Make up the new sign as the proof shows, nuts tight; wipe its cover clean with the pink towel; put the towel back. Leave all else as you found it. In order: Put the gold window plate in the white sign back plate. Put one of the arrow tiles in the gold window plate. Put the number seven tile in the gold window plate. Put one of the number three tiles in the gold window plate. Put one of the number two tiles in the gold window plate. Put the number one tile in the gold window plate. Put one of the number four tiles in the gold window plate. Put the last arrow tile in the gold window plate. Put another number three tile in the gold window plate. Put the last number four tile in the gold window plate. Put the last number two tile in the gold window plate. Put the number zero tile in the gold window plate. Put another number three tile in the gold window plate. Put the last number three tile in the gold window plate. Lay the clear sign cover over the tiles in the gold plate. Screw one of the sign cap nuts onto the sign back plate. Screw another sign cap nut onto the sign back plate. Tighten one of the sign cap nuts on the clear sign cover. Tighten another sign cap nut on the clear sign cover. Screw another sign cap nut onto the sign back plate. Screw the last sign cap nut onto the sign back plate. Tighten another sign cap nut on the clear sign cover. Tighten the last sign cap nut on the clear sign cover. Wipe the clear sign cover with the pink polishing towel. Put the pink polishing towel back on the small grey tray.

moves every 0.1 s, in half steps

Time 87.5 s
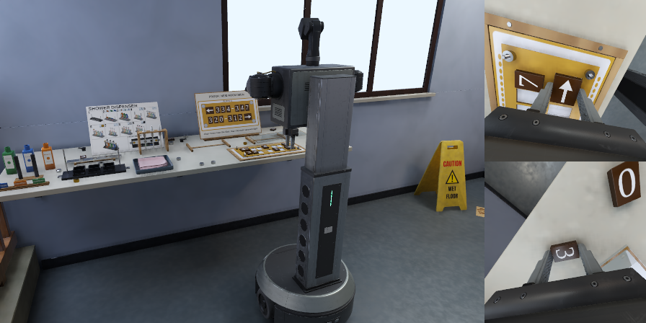C520 R619658838499600500476500403047e648559792 L571657750500600500535500406048e517562744

hold
hold
hold
R500492500 L501492498
R500482500 L498482499
R498466496500496500500 L490464497500498500500
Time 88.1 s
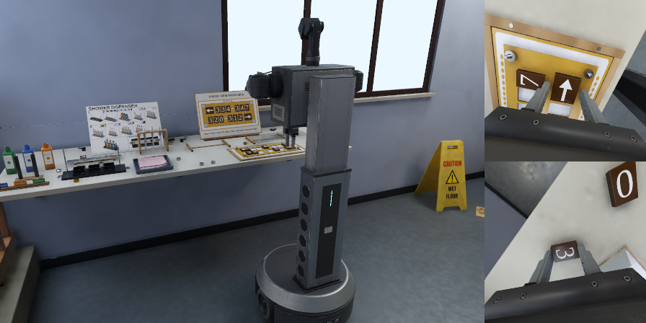C520 R619657838499600500476500403047e649558792 L571655750500600500535500407057e517561744

R493454492500490500500 L475450496500496500500
R481450479500472500500 L447442493500490500500e446444500
R468452464498452499500 L418442488500482500500e421428496
R450464444500426497500 L384448484500476500500e389434485
R437472432501408498500 L365452479498472499500e369448472
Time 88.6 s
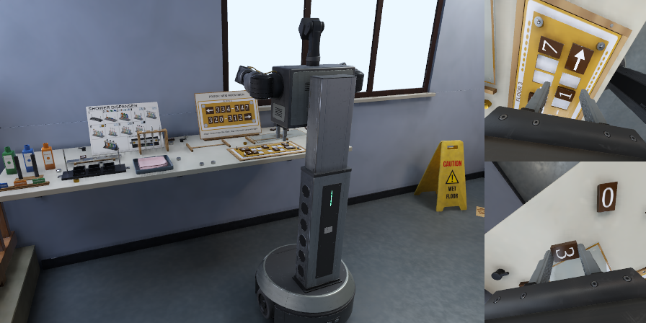C520 R614647832500600500505500400047e651549792 L557643748500600501545501411057e502549744

R429480423500396500500 L355460479498470499500e356464459
R427482421499394502500e472460500 L354464478498470499500e356468446
R428486420499392502500 L353470479500470500500e362472436
R428488420500392500500 L351474478499470502500
R428490420500392500500 L353480479499470502500
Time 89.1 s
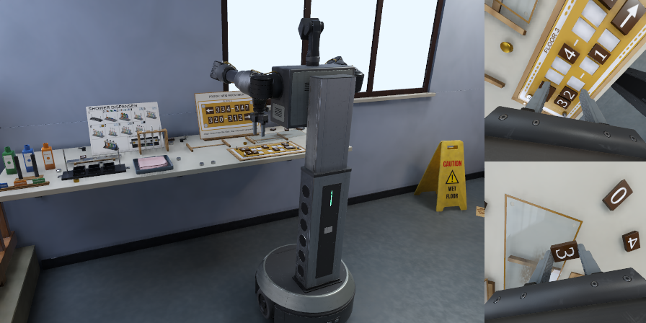C520 R597643814500600500579500439047e644540792 L523635743500600501565500424057e469541730

R428492420500392500500 L351486478499470502500
R428494420500392500500e447492499 L363490480500472500500
R427496421500392500500 L380492481500476500500
R427498421500392500500 L413494487500482500500e446492436
R427500421499392502500 L445498492499488502500
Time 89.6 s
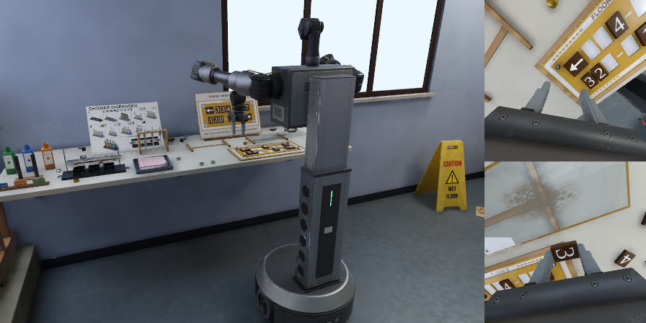C520 R580642795500600500597500524047e630537791 L492633739501600500580500440057e445540709

R430502421499394502500 L474500497
R430506421500392500500
R430508421500392500500
R429508423500392500500e407490472
R428508420499392502500e407492466
